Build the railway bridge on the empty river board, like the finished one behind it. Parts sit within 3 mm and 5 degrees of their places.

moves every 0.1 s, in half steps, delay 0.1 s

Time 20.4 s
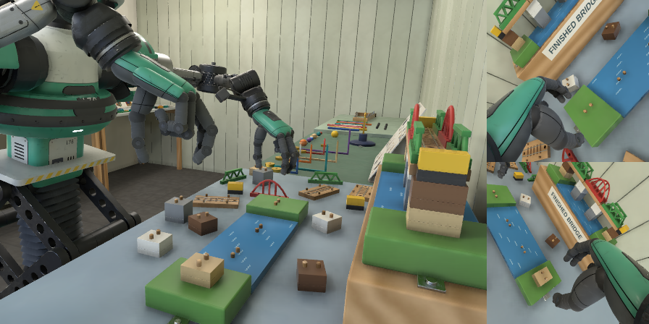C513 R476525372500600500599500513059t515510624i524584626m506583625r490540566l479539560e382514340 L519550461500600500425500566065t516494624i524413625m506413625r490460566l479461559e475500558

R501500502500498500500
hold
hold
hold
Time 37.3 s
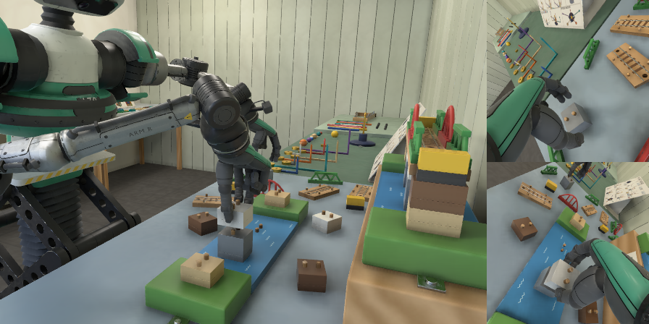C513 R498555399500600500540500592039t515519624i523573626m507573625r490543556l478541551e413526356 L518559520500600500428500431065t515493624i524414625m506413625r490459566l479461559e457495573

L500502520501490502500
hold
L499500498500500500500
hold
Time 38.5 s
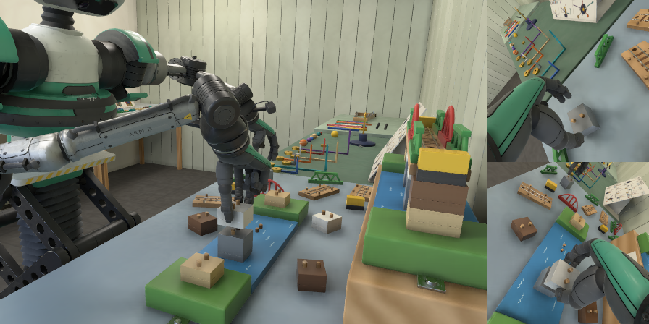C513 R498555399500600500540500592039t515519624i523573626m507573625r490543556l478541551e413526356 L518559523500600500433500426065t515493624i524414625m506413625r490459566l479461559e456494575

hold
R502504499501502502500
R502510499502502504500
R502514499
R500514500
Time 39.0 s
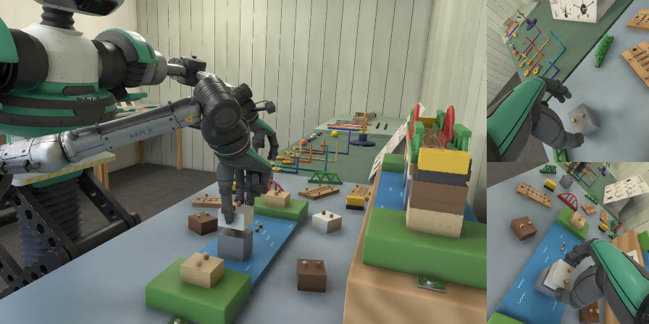C513 R499556399499600501541500591039t515519624i523573626m507573625r490543556l478541551e413526357 L518559523500600500433500426065t515493624i524414625m506413625r490459566l479461559e456494575

R500514500
R500512500
R500508500
hold
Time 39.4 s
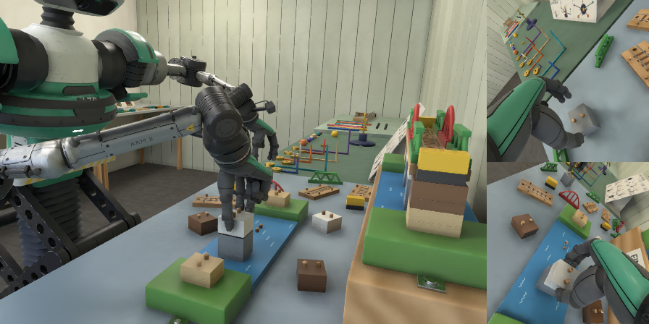C513 R499559399499600501541500591039t515519624i523573626m507573625r490543556l478541551e413527357 L518559523500600500433500426065t515493624i524414625m506413625r490459566l479461559e456494575

hold
Rt501510499i500495499m499495499 L500522500501500502500t500497500i500503500m500503500
R500498500t500503500i500498500m500498500 L501546502i500501500m500501500
Rt500499500i500501500m500501500 L501552502t500492500i500503500m500503500r500500499l500500499
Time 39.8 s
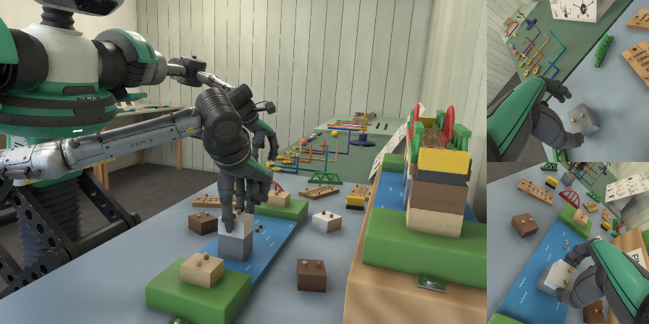C513 R499560399499600501541500591040t515518624i524573626m506573625r490543556l478541551e413527357 L518561523500600500433500426064t515493624i524414625m506414625r490459566l479461559e456495574

Rt500499500m500501500 L501542502t500496500i500504500m500504500r500501500l500500501
Rt500499500i500502500m500502500 L498526501t500496500i500505500m500505500l500500501
R497498499t500498500i500503500m500503500 L498510501t500496500i500505500m500505500r500500501
Rt500495500i500507500m500506500r500499501l500499501 Li500505500m500505500
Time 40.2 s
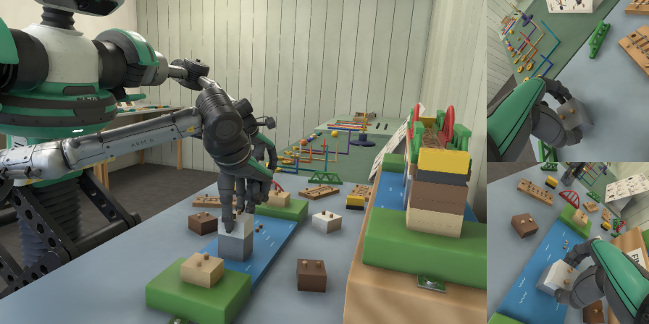C513 R499560399499600501541500591043t515516625i524575626m506575625r490543556l478541551e413527357 L518570523499600500433499426054t515487624i524419625m506418625r490460566l479461560e458497573

R499494498t500493500i500509500m500508500r500499502l501498503 L500500500t500496500i500505500m500505500
R499474498t500495500r500498506l501498505 Lt500501500i500501500m500505500
R498452496500502500500r500499504 Lt500497500i500501500m500501500r500500499
R494444492500510500500r500499507e496476482 Lt500491499i500503500m500502499r500500498l500500498
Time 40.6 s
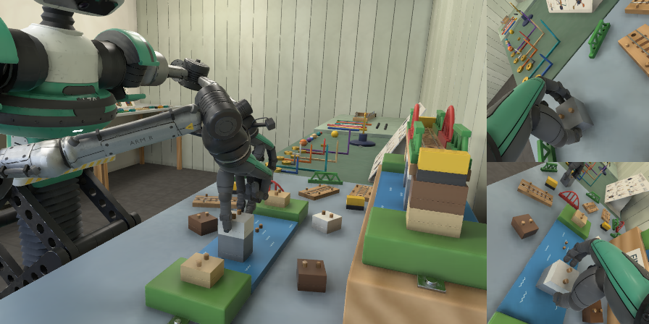C513 R499557399499600501541500591058t515510625i524583626m506583625r490542559l478539554e413526357 L518570523499600500433500426048t515486625i524423626m506423626r490460566l479461560e458497573

R486450484500520500500l500500502 Lt501485498i499506499m500504498r500500497
R481470476500530500500r500499503 Lm500505498r500500497l501500497
R480490469500536500500r500500502l500500502 L500494500t501486498i499508499m500507499r500500497
R477502468500536500500r500500501 L498478496r500500497l501499498
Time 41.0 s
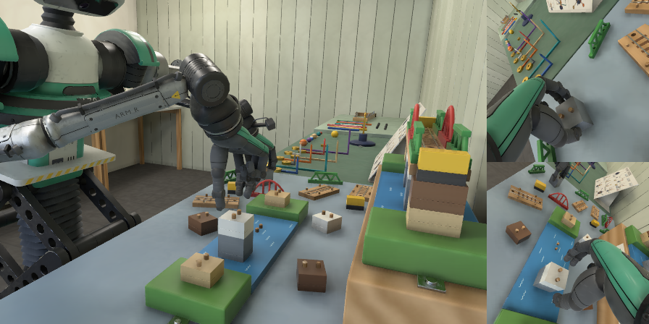C513 R496548396499600501553500585060t515509625i524584626m506584625r490540565l478539557e410523352 L518570523499600500433500426046t515483624i524423625m506423625r490460564l479461558e458497573

R478502470500536500500i500499500l501500502 L500458489500504500500r500500497l501500498
R478502470500538500500 L497444464500512500500r500500497l500500498
R477502468500538500500 L494438437500522500500
R477502468500538500500 L493440414500532500500r500499497l500500498
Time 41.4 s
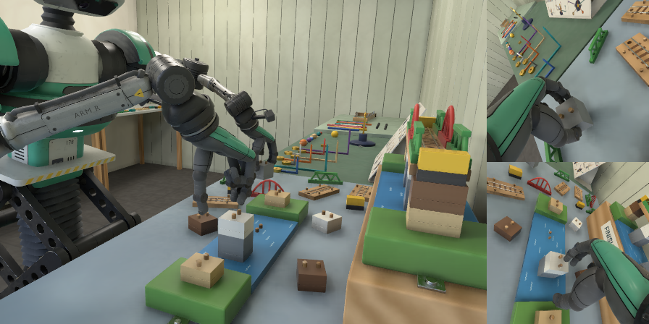C513 R492548389499600501574500567059t515509625i524584626m506584625r490540566l479539559e399523347 L517563520499600500430500428045t515484624i524423625m506423625r490460560l479460555e458496573

R480502469500538500500 L494448402500536500500e542508471
R480502469500538500500 L494460396500538500500l500499498e550506460
R477502468500536500500 L493470394500538500500
R477502468499536498500 L490482393500540500500r500499499l500499499
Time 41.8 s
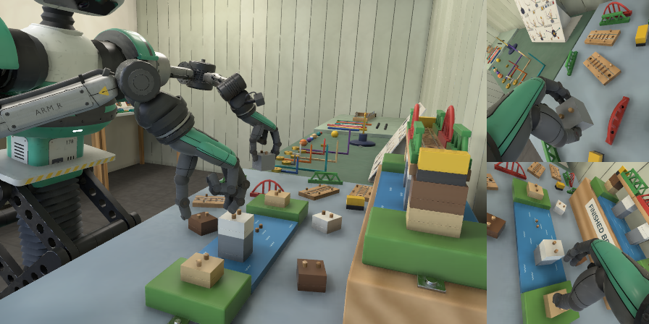C513 R487549383499600501590500544059t515509625i524583626m506584625r490540566l479539559e390522344 L516552500499600500414500448045t515484624i524423625m506423625r490459557l479460553e466498567

R478504470498538501500 L490488393500540500500
R478502470498538501500 L492490392500540500500
R478502470500538500500 L493492394499540498500r499499499l500499499e545508439
R478502470500536500500 L491494395497540499500
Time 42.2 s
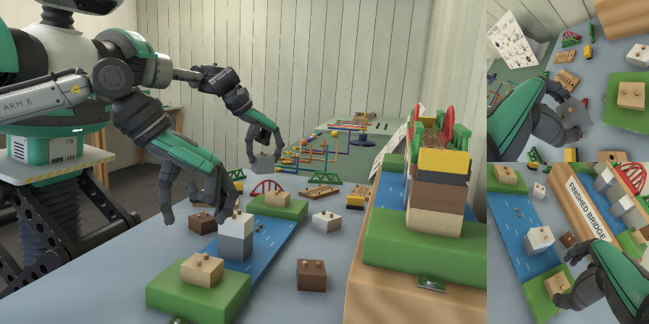C513 R483549376500600500598500517059t515509625i524583626m506584625r490540566l479539559e382520342 L514549478499600501403500475045t515484624i524423625m506423625r490458557l478459552e477501555

R479502472500534500500 L490496393498538501500
R483500477500528500500 L490498393500538500500
R488500483500520500500 L491504395499540498500
R494500492498512501500 L491518395497540499500e524508435
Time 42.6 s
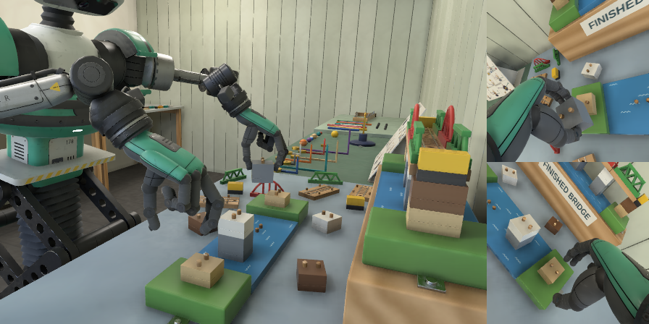C513 R478550370500600500600500493059t515509625i524583626m506584625r490540566l479539559e376518341 L513549455499600501400499504045t515484624i524423625m506423625r490458556l478458551e486503541

L493530398497538499500
L493542409499534498500
L493548424500528500500
L496546451498518501500
